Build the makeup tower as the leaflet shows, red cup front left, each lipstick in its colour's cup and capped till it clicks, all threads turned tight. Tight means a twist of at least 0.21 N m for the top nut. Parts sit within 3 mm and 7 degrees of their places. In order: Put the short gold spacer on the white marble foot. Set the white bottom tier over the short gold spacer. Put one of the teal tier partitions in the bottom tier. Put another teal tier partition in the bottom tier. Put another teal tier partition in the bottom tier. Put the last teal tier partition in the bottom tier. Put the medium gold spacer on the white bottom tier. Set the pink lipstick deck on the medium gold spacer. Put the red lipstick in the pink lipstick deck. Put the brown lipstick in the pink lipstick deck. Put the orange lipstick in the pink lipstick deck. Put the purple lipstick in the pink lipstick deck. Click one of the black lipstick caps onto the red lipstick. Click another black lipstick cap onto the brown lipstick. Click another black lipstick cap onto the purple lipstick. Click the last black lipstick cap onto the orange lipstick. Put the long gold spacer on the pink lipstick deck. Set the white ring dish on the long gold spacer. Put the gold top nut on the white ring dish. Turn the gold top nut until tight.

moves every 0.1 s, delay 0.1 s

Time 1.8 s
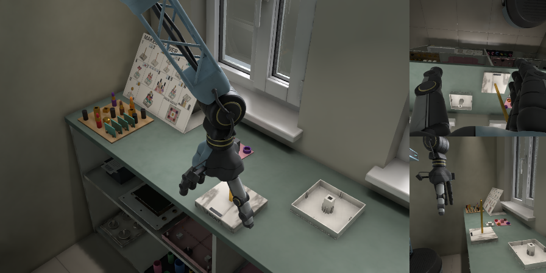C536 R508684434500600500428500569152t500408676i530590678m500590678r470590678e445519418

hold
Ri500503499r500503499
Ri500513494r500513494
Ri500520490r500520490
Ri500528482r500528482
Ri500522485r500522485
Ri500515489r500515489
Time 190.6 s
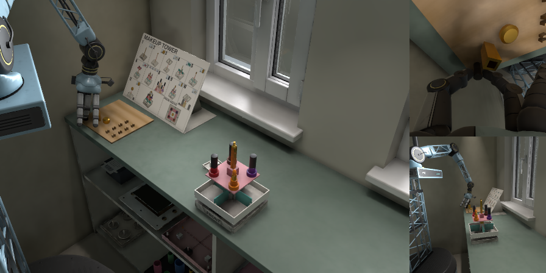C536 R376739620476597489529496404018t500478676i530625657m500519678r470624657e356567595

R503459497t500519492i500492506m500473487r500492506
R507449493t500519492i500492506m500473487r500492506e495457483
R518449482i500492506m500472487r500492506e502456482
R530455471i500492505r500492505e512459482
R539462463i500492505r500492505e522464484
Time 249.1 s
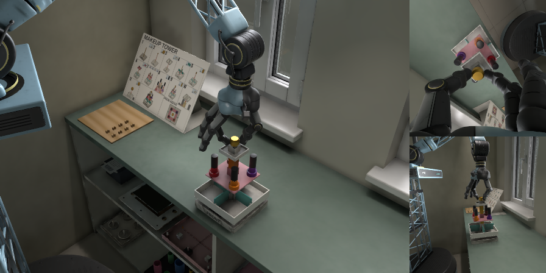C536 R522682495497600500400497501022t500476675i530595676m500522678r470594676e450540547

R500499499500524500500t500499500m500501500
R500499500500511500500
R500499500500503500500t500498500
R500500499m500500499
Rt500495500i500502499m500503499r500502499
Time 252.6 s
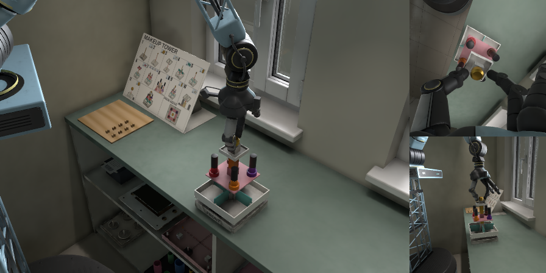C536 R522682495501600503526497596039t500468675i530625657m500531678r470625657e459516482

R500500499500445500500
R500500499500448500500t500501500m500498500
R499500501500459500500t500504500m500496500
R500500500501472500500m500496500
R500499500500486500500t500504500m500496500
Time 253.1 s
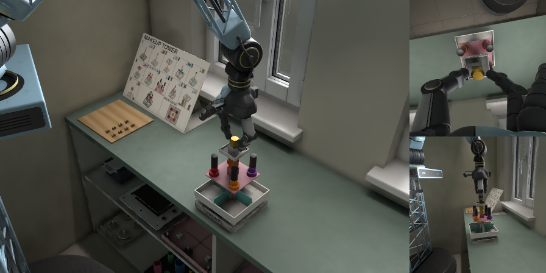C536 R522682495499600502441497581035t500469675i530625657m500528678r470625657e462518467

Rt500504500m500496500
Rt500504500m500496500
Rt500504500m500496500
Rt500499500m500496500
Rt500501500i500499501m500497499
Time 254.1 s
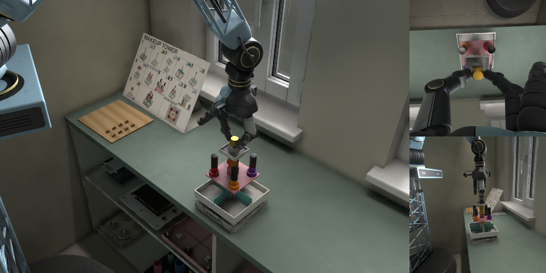C536 R522682495499600502436498577024t500475675i530617664m500522678r470618662e462519465

Ri500493505m500483494r500492506
R500499500500507500500t500517494m500474489r500492505
R500499500500518500500t500519493m500471487r500492505
R500499500500532500500i500497502r500492505
R499499500500545500500t500519493m500471487r500492505
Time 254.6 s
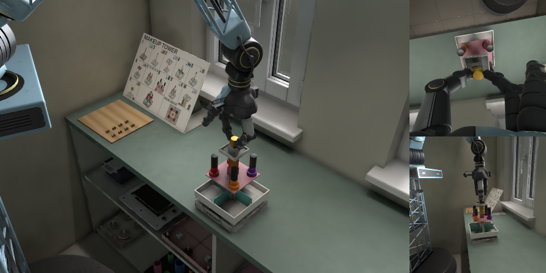C536 R522682495499600502450497587022t500476675i530609669m500522677r470606670e462518467

R500499501500553500500r500492504e495494530
R500499501500556500500
R500499501500557500500
R500499501500557500500i500499500r500497501
R500499501500557500500
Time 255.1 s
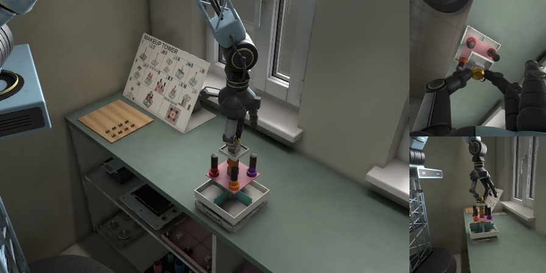C536 R522682495502600503545497589022t500476675i530607671m500521677r470597675e459516481

R501499501500557500500i500499501
R501499501499557500500i500495502r500499501
R501500501499557500500
R501500501499556500500i500501499e494505539
R501499501500555500500
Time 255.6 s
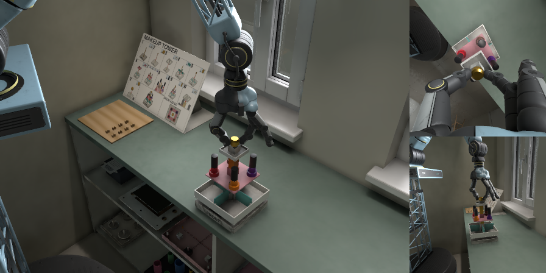C536 R522682495503600500600497506022t500476675i530598676m500521677r470595676e457516498

R502499501500554499500
R502499500499553499500
R502499500499552500500
R502499500499552500500
R502499500499551500500e495514535
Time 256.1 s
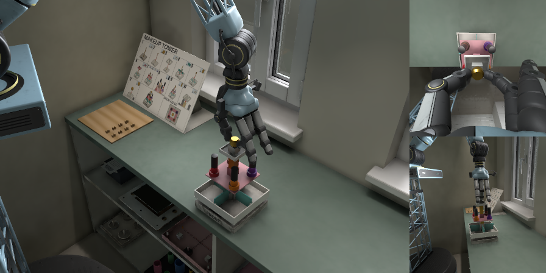C536 R522682495501600498560497420022t500475676i530603674m500521677r470595677e454520516

R502499500500550499500
R502499500500550499500
R502499499499550500500
R502499499499550500500e496519530
R502499499499549500500
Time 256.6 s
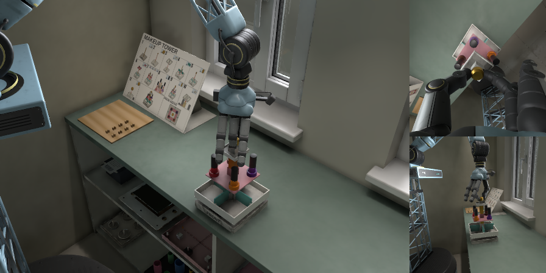C536 R522682495499600497473497404022t500476676i530603674m500521677r470595677e452527531

R501499499500548500500
R502499499500548500500
R501499499500547500500
R501499499500547500500e497518519
R501499499499547500500
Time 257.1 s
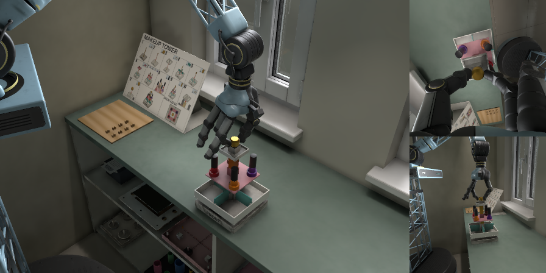C536 R522682495497600499408497460022t500476675i530603674m500521677r470595677e451536542

R501499499499547500500
R501499499500543500500t500511496i500503498m500484494
R501499499500535500500t500501500i500501500m500498500
R501499499500523500500t500499500m500499500
R500499500500511500500m500500499
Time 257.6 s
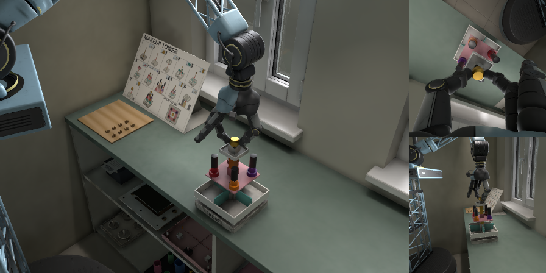C536 R522682495497600501406497533024t500476676i530602674m500523678r470595677e450544550

R500499499t500499500m500499499
Rt500499500m500500499
Rt500495500i500503498m500503500r500505497
Rt500493500i500512492m500506500r500517491
R500500500500495500500t500494500i500516488m500507500r500521487
R500500500500484500500i500515488m500504500r500520487e500498499
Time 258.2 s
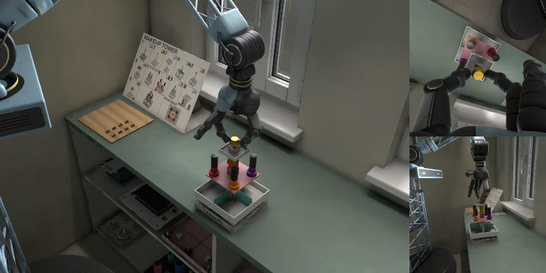C536 R522682495497600501408497538032t500471676i530606671m500527678r470600674e450544550

R500501500500472500500i500510492m500501500r500512490
R499501500500462500500r500510492
R499500500500456500500i500508493r500509492
R500499499500453500500r500508493
R501499500500452500500i500503497r500505496e502485485
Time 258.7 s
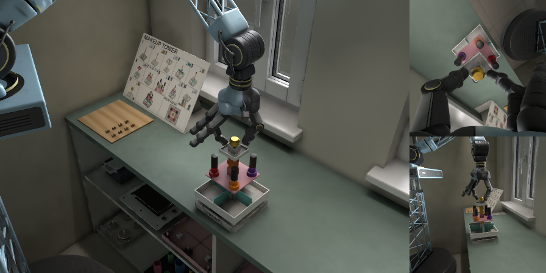C536 R522682495497600500401497486039t500468676i530621660m500531678r470620661e451540546

R500500500500452500500i500504496
R500500500500452500500r500501499
R499500500500452500500
R500500500500452500500i500503497
R500500500500452500500e502486479
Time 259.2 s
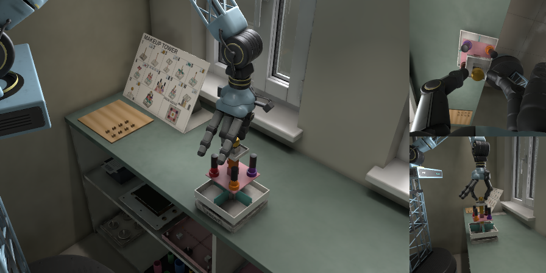C536 R522682495498600497449497414039t500468676i530621660m500531678r470625657e452531537

R500500500500451500500
R500499500500451500500
R499499499500450500500i500503497
R500500500501450501500
R500500500501450501500
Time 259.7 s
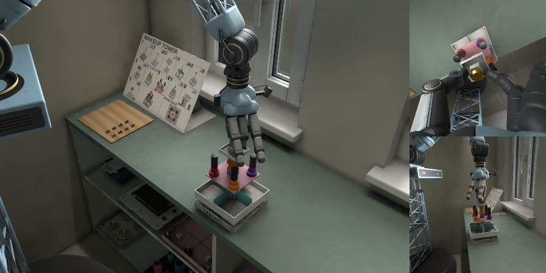C536 R522682495501600496536496407039t500468676i530620661m500531678r470625657e453523524

R500500500500449500500i500503497
R499500500500448500500
R500499500501447500500i500503497
R500500500501446500500i500503497e506493467
R500500499501446500500i500503497
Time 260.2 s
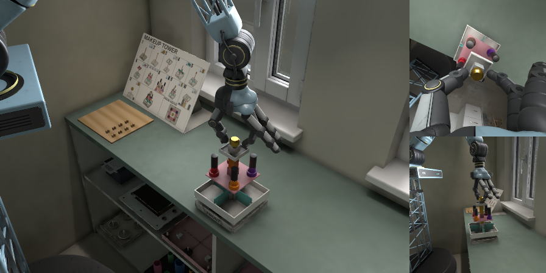C536 R522682495503600499597497476039t500468676i530618663m500531678r470625657e456518507

R499500501500445501500
R500500500500444500500i500505496
R500500499501443500500
R500499499501443500500
R500499500500443500500i500505496
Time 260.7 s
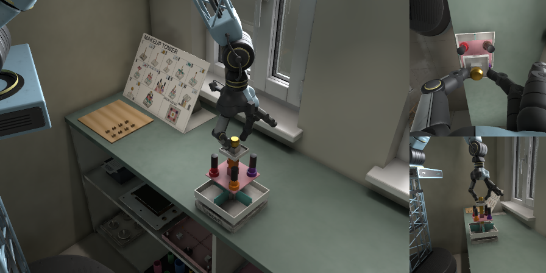C536 R522682495502600502571497570039t500468676i530618663m500531678r470625657e459516489

R500500501500443500500i500504496
R500501500501443501500
R500500499501444501500i500504496
R500500499501445500500t500501500i500504496m500499500
R499500501500455500500t500505500i500504496m500495500e503505480
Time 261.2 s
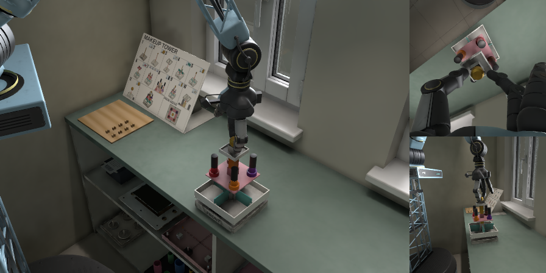C536 R522682495499600503474497596039t500468676i530620661m500531678r470625657e461517472

R500500501500467500500
R500500501500482500500t500505500m500495500
R500499499501494500500t500505500m500495500
Rt500505500m500495500
R499501500500500500500t500505500m500495500
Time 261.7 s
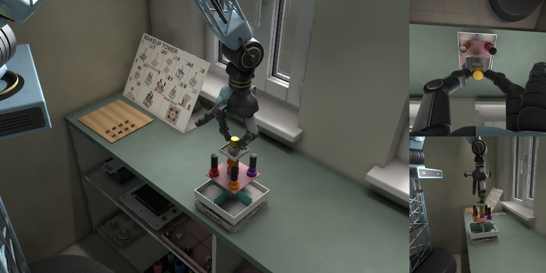C536 R522682495498600502429497570028t500473676i530620661m500525678r470625657e462519464

Rt500502499m500495498
R500500500t500510496i500502498m500484494r500496503
R500499500t500517493i500498501m500474489r500493506
Rt500520492i500495504m500470487r500493506
Rt500520492i500494505m500470487r500492506
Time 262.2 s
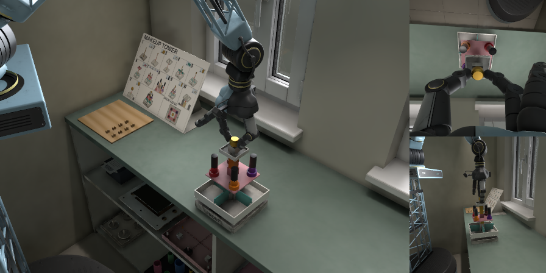C536 R522682495498600502429497570024t500475676i530618663m500522678r470621660e462519464

Ri500496503r500492506
R500499500500501500500i500497502r500492506
R500499500500509500500i500497502r500492505
R500499500500520500500r500492505
R500499500500535500500i500497502r500492505
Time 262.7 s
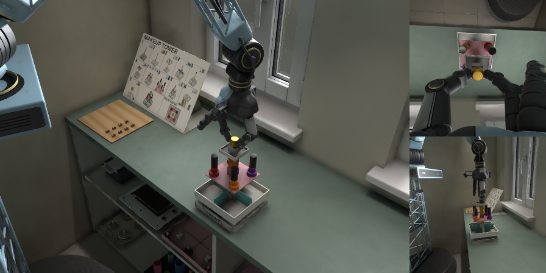C536 R522682495498600503433497574022t500476675i530609669m500522678r470610668e462519465

R500499500499547500500r500492505
R500499500499554500500
R500499501499556500500
R500499501500557500500e494495535
R500499501500557500500
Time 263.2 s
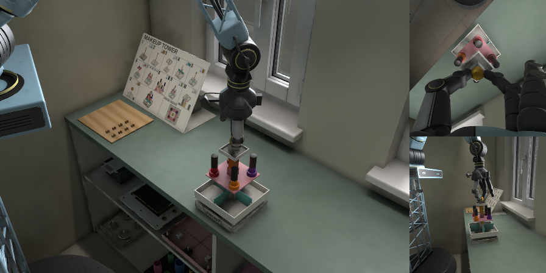C536 R522682495500600503510497599022t500476675i530607671m500521678r470600675e460517477

R500499501499557500500
R500499501499557500500
R500499501499556500500
R501499501499556500500
R501499501499556500500
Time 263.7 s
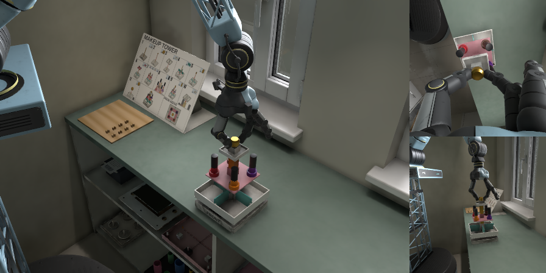C536 R522682495503600502591497541022t500476675i530607671m500521678r470599675e458516494

R501499501499555500500
R501499501499554500500
R501499501500554500500
R501499501500553500500
R501499500499552500500
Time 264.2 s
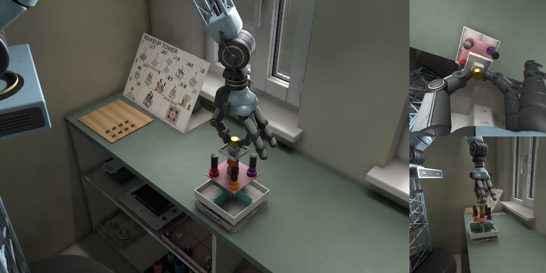C536 R522682495502600498583497445022t500475675i530607671m500521678r470599675e455519512

R501499500499551500500
R501499500500550500500e495515533
R502499500500550500500
R502499500499549500500
R501499500499548500500
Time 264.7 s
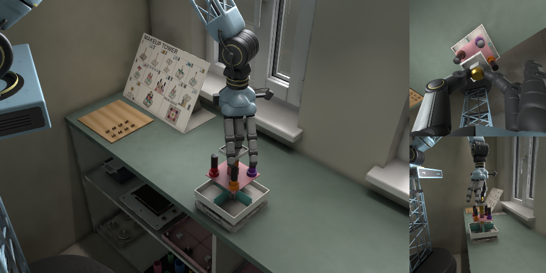C536 R522682495500600497505497400022t500476675i530607671m500521678r470599675e453526529

R501499500500540500500
R502499499500530500500
R501499499500517500500
hold
hold
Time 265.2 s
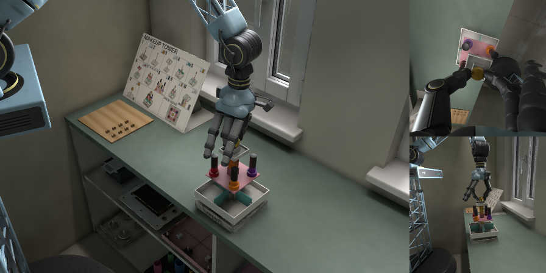C536 R522682495498600498445497417022t500476675i530607671m500522678r470599675e452532538

R501499499500507500500
R501499499500514500500
R501499499500516500500
R501499499500514500500
R500499499500509500500
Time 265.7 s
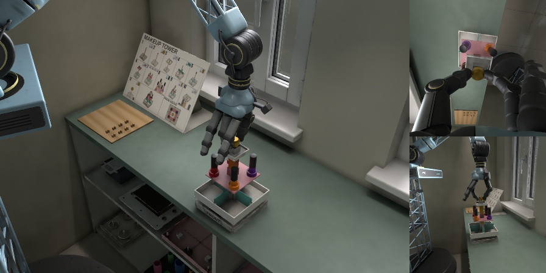C536 R522682495498600498433497426023t500476675i530607671m500522678r470599675e452534540

hold
hold
R499499500500507500500
R499499500500513500500
R499499501500515500500
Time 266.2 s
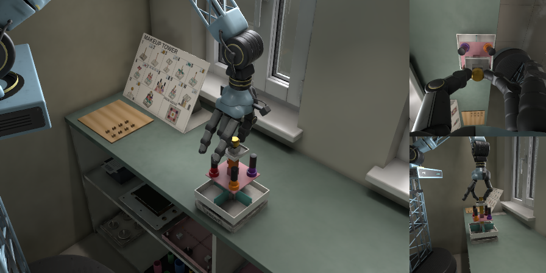C536 R522682494498600498424497435022t500476675i530607671m500522678r470599675e452535541

R499499501500514500500
R499499501500509500500
hold
R500499500501501500500
hold
